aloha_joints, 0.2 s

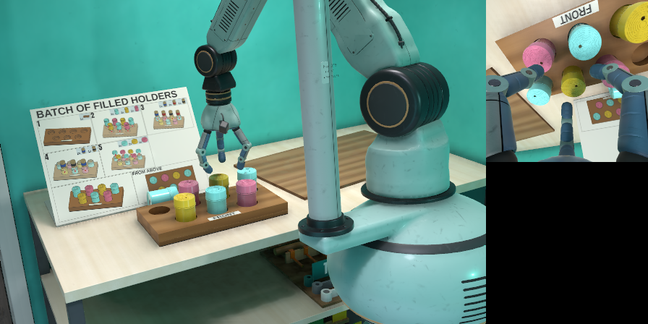R joints -21 28 110 -5 36 -16, 430 162 134, 1 -2 -100, 75 66 0, 68, tips 0 -42 146, 37 21 147, -37 21 146. Torso joints 302. Base. Camera -820 696 602, 86 -40 -33, -44 -90 -5
[-0.362, 0.489, 1.922, -0.091, 0.634, -0.288, 0.48, 0.000, -0.042, 0.146, 0.037, 0.021, 0.147, -0.037, 0.021, 0.146, 0.302, 0.000, 0.000, 0.000]

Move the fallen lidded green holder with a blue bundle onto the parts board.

[-0.395, 0.547, 1.797, -0.076, 0.702, -0.113, 0.48, 0.000, -0.043, 0.146, 0.036, 0.021, 0.147, -0.037, 0.021, 0.146, 0.302, 0.000, 0.000, 0.000]
